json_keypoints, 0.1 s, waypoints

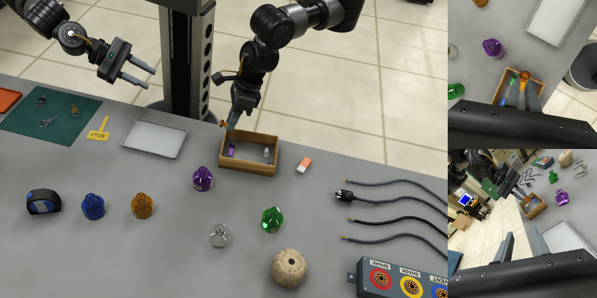R 481 219 992, -25 88 -40, 91 7 -42, 36. L 458 464 919, 26 -15 -96, -87 -47 -16, 12. Camera 1121 701 1613, -62 -23 -75, -43 90 8
{"right": {"points": [511.5, 113.5, 1040.1, 455.6, 217.0, 1003.2, 506.3, 220.9, 979.8]}, "left": {"points": [426.9, 481.6, 1033.8, 443.7, 456.3, 916.6, 471.4, 471.2, 921.7]}}

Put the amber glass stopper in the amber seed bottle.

{"right": {"points": [509.4, 113.3, 1040.0, 455.3, 217.6, 1003.1, 506.1, 220.7, 979.7]}, "left": {"points": [413.5, 404.0, 1043.8, 449.4, 354.0, 940.2, 465.6, 365.6, 942.2]}}
